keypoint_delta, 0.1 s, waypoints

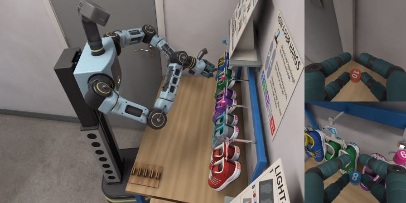R 234 686 947, 79 57 23, 27 2 -96, 12, tips 19 -14 131, 19 14 131, -19 15 131, -19 -15 132. L 46 920 1363, -23 56 79, 96 0 28, 11, tips 18 14 131, 19 -14 131, -19 -15 131, -19 15 132. Base. Camera 1835, -8 67 73, 99 12 0

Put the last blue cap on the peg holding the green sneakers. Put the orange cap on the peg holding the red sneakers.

R532470577500499504503498496t499500500i500501500m500489496r500512495 L499499500505501501497502498t500500500i500500499m500510496r500488495 B500500501
